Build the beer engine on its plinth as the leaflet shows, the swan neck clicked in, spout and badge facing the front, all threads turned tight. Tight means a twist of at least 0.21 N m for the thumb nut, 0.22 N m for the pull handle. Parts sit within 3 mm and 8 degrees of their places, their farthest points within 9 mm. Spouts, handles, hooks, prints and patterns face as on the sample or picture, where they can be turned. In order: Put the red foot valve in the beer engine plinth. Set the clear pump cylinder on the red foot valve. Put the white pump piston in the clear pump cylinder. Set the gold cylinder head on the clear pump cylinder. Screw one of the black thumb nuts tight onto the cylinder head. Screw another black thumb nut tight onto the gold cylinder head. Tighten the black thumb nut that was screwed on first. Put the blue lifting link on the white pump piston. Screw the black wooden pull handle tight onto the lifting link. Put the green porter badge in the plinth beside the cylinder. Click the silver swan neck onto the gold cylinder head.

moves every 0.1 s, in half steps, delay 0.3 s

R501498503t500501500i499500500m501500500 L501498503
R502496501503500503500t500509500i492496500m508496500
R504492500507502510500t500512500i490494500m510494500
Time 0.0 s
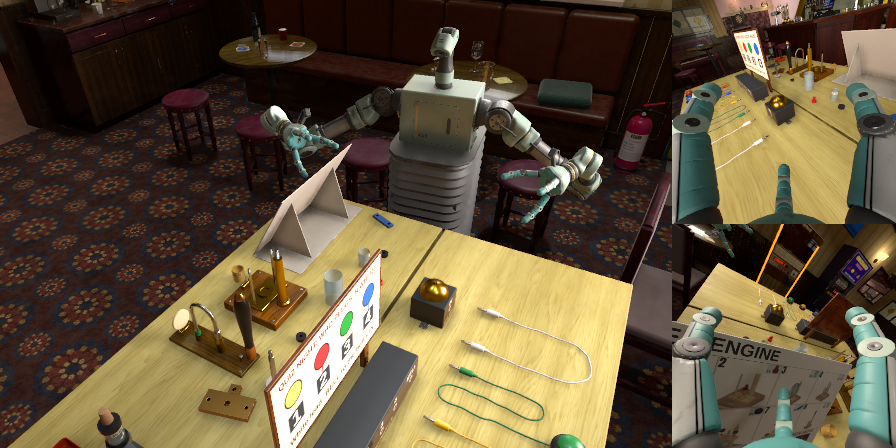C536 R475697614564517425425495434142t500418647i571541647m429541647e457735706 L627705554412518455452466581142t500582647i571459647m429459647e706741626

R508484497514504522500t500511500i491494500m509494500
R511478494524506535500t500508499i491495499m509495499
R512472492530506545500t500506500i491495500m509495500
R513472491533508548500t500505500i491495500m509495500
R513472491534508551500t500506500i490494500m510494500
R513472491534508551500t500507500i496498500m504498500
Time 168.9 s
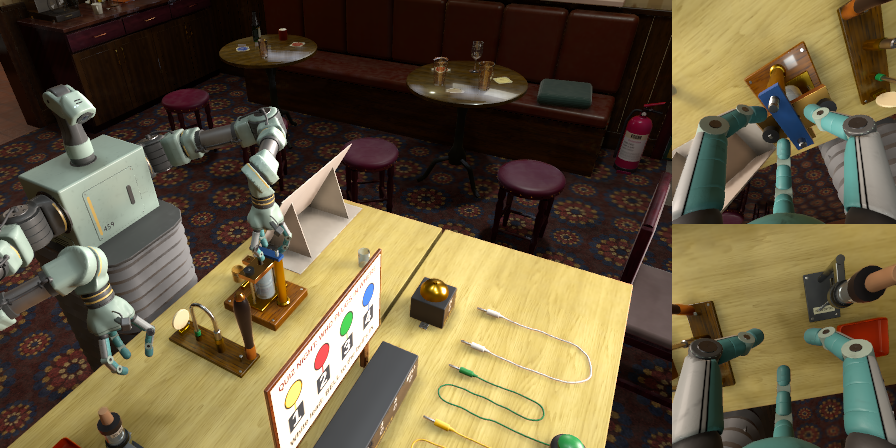C536 R379720427525594478408516465053t500466646i530517647m470517646e303676408 L444718517498600498449497414052t500537647i528483646m472483647e442659589

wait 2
L499496502
L498484499
L496468494499498497500
L491444472493494492500
L484426444489490486500
L475416410482486481500
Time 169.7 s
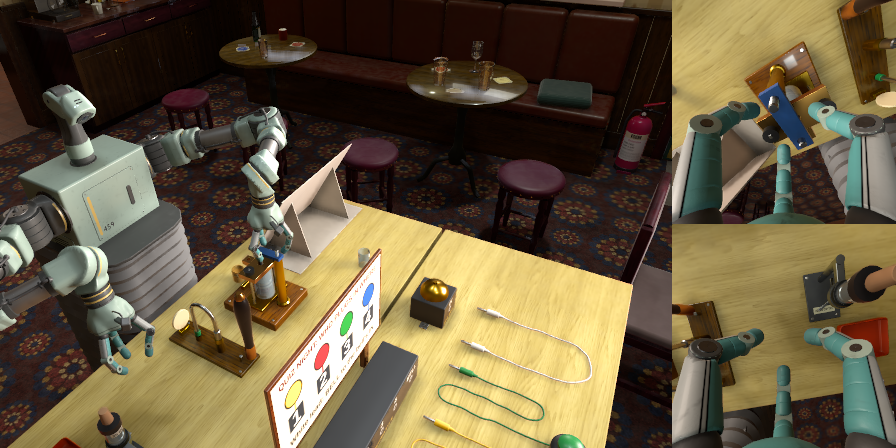C536 R379720427525594478408516465053t500466646i530517647m470517646e303676408 L445718517498600498449497414063t500540647i534480646m466480646e441659589

L466416381479482479500
L463430360482480485500
L459452348489478495500
L463484349502478505500
L465512355513480515500
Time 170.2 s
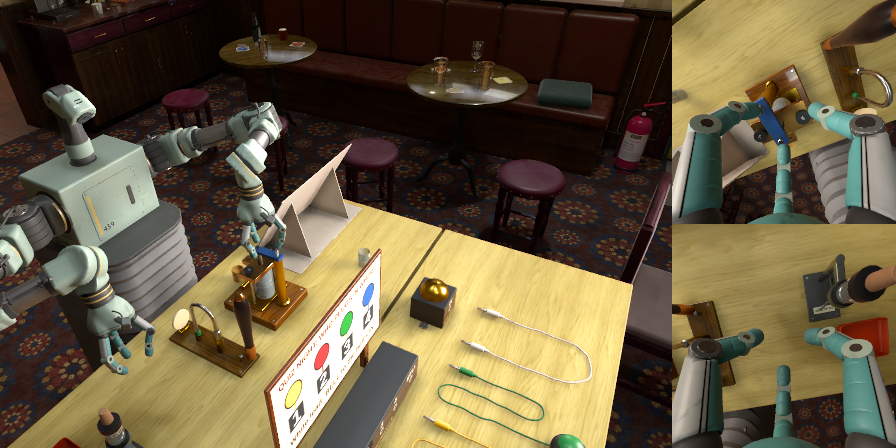C536 R379720427525594478408516465053t500466646i530517647m470517646e303676408 L442705505507599490455495411063t500540647i534480646m466480646e439652581

L470546377519482517500
L474570398519486517500
L482578433514490513500
L490570465
L495546487
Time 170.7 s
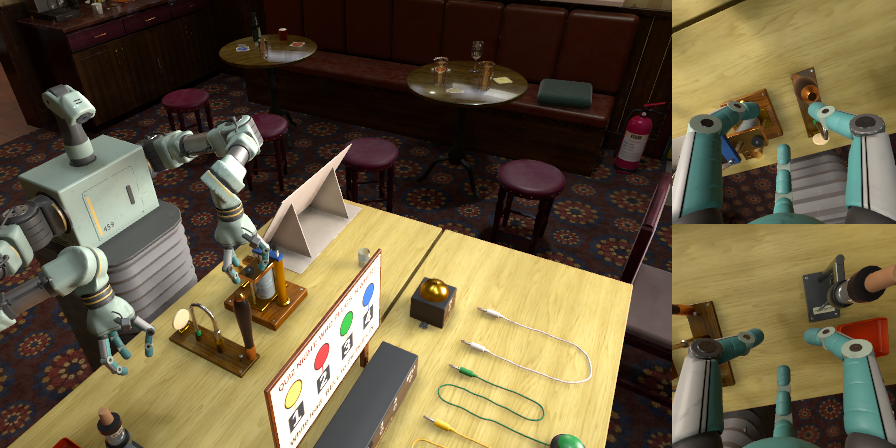C536 R379720427525594478408516466053t500466646i530517647m470517646e303676408 L435702476506600493468496405063t500540647i534480646m466480646e428650550

L498524499500498500500
hold
hold
hold
hold
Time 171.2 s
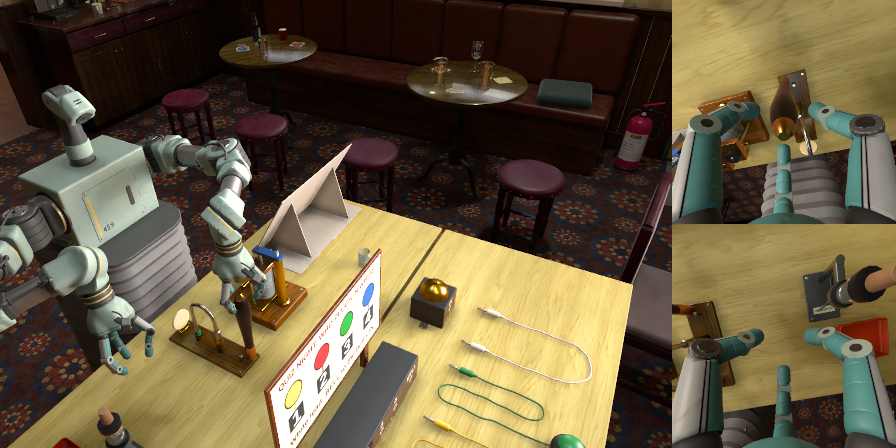C536 R379720427525594478408516465053t500466646i530517647m470517646e303676408 L432715467500600500473500404063t500540647i534480646m466480646e422658537

hold
hold
L499496506
L499496508
hold
hold
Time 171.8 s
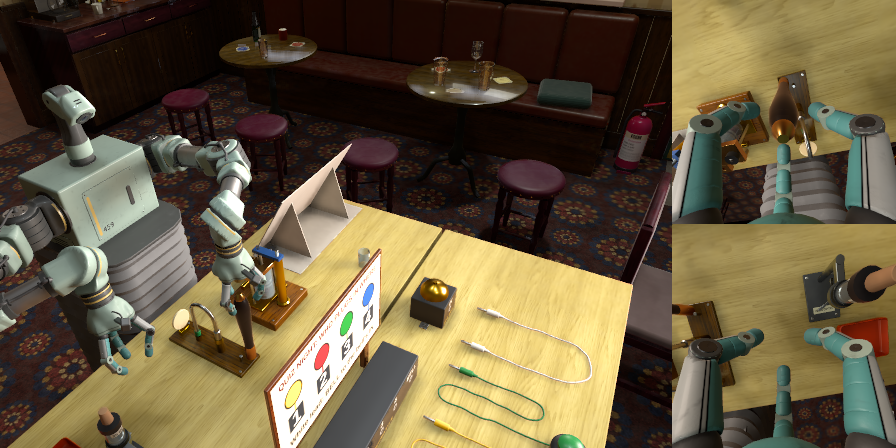C536 R379720427525594478408516466053t500466646i530517647m470517646e303676408 L432715467500600500473500404063t500540647i534480646m466480646e422658537

hold
L498514504t500498500i499501500m501501500
L498528504t500490500i491505500m508505500
L498542504t500488500i490506500m510506500
L498544504t500488500i490506500m510506500
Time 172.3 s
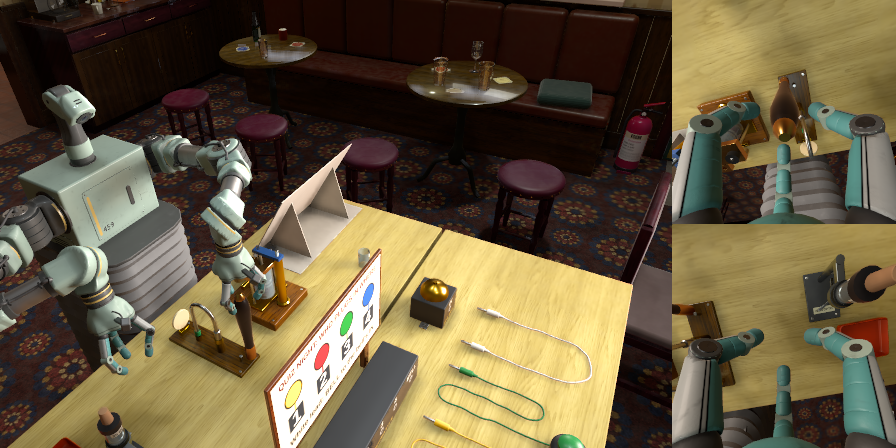C536 R379720427525594478408516465053t500466646i530517647m470517646e303676408 L432715467500600500473500404063t500540647i534480646m466480646e422658537

L498534504t500495500i496502500m508505500
L498518504t500495500i496502500m504502500
Lt500496499i495503499m504502499
Lt500487495i484509493m514508494
Lt500480491i475514486m523514487
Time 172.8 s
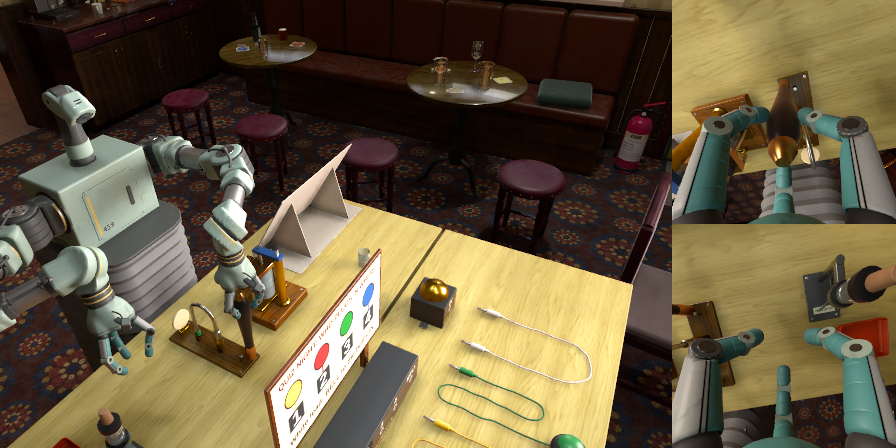C536 R379720427525594478408516466053t500466646i530517647m470517646e303676408 L432722467500600500473500404039t500527647i524486647m476486647e424662538

Lt500478490i473516484m526515485
Lt500479490
Li474515485
L498496504
L498484504
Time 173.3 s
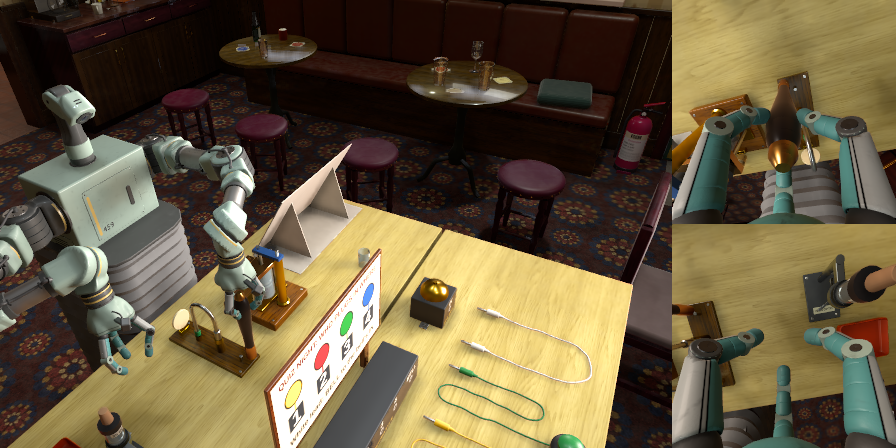C536 R379720427525594478408516466053t500466646i530517647m470517646e303676408 L432723467500600500473500404035t500525646i523487646m477487646e424663538

L498468504
L498438504
R498496504 L498414505
L501398512500496500500
L505392522500490500500
L514384542500480500500e492442523
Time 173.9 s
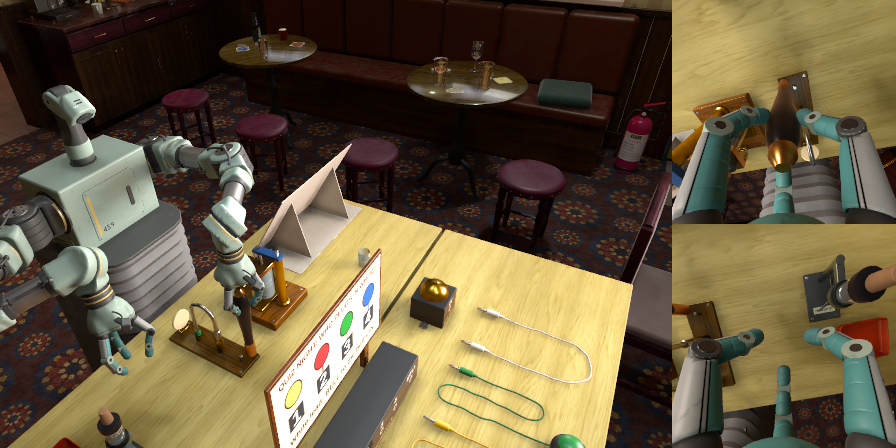C536 R379720427525594478408516465053t500466646i530517647m470517646e303676408 L433720467500600500473500404035t500524646i523487646m477487646e423661537

L522376563500470500500
L529370581500462500500
L533368592500456500500
L535370602500452500500
L537376607500448500500
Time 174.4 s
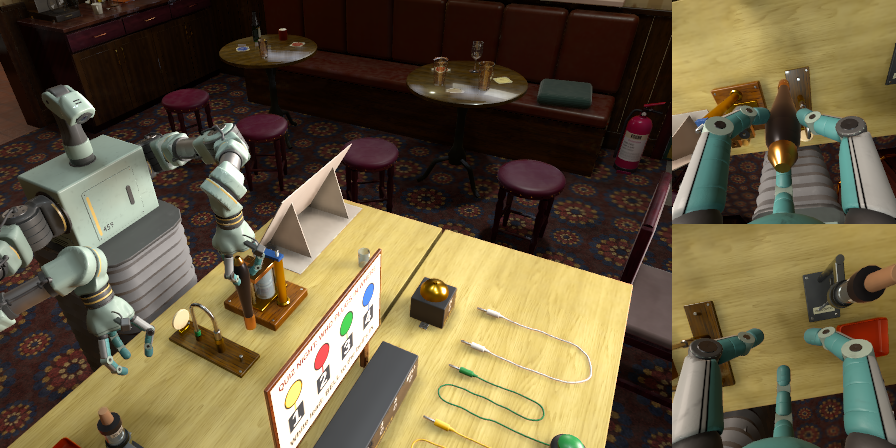C536 R379720427525594478408516466053t500466646i530517647m470517646e303676408 L435697473500600500484500401035t500524646i523487646m477487646e421649541

L541390618500444500500
L545404624500440500500
L545428624500440500500
L540450615500444500500
L530478588500456500500
